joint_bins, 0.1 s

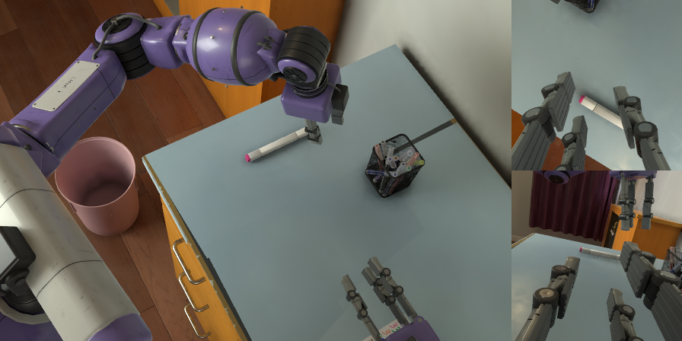R joints 87 81 -75 85 11 67 -119, 611 -145 879, 0 100 0, 100 0 0, 38. L joints 100 59 -39 95 72 -102 2, 696 142 912, 25 -5 -97, -74 -66 -16, 38. Torso joints 280. Camera 238 -331 1949, 26 38 -89, 87 -49 5

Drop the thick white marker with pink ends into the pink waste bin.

128 128 128 128 128 128 128 76 128 131 125 129 133 128 141 76 127
